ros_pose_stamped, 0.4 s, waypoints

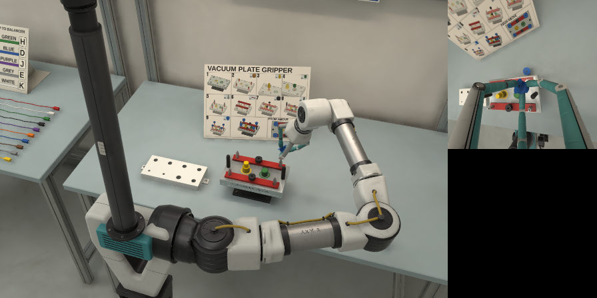R 577 -267 193, 35 30 -89, -54 -71 -45, 19, tips 0 -17 199, 13 7 198, -14 8 198. Base. Camera -538 -441 1246, 69 24 -68, 31 -95 -2
pose: {position: {x: 0.5771, y: -0.2670, z: 0.1928}, orientation: {x: -0.917, y: 0.320, z: -0.120, w: 0.206}}
gripper: {position: 0.0189}
thumb: {thumb_x: 0.0000, thumb_y: -0.0172, thumb_z: 0.1987}
index: {index_x: 0.0126, index_y: 0.0069, index_z: 0.1982}
middle: {middle_x: -0.0141, middle_y: 0.0076, middle_z: 0.1981}
base: {forward: 0.0000, left: 0.0000, turn_left: 0.000}

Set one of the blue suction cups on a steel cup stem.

pose: {position: {x: 0.5269, y: -0.2605, z: 0.1896}, orientation: {x: -0.821, y: 0.328, z: -0.190, w: 0.428}}
gripper: {position: 0.0045}
thumb: {thumb_x: 0.0000, thumb_y: -0.0081, thumb_z: 0.1959}
index: {index_x: 0.0030, index_y: 0.0013, index_z: 0.1948}
middle: {middle_x: -0.0035, middle_y: 0.0009, middle_z: 0.1942}
base: {forward: 0.0000, left: 0.0001, turn_left: 0.000}
